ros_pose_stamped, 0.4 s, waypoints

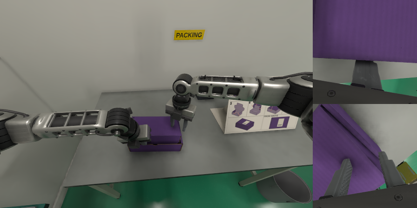R 413 -99 128, -15 -4 -99, -47 -87 10, 44. L 347 54 104, 16 -26 -95, -3 -97 25, 0. Base. Head 0 45. Camera 121 0 561, 71 0 -71, 0 -100 0
right_pose: {position: {x: 0.4127, y: -0.0994, z: 0.1284}, orientation: {x: 0.966, y: -0.248, z: -0.068, w: 0.036}}
right_gripper: {position: 0.0445}
left_pose: {position: {x: 0.3470, y: 0.0535, z: 0.1038}, orientation: {x: 0.988, y: -0.006, z: 0.084, w: 0.129}}
left_gripper: {position: 0.0000}
base: {forward: 0.0000, left: 0.0000, turn_left: 0.000}
head: {pan: 0.001, tilt: 0.784}

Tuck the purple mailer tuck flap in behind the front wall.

right_pose: {position: {x: 0.4112, y: -0.0993, z: 0.1212}, orientation: {x: 0.966, y: -0.248, z: -0.068, w: 0.037}}
left_pose: {position: {x: 0.3270, y: 0.0877, z: 0.1369}, orientation: {x: 0.988, y: -0.005, z: 0.088, w: 0.129}}
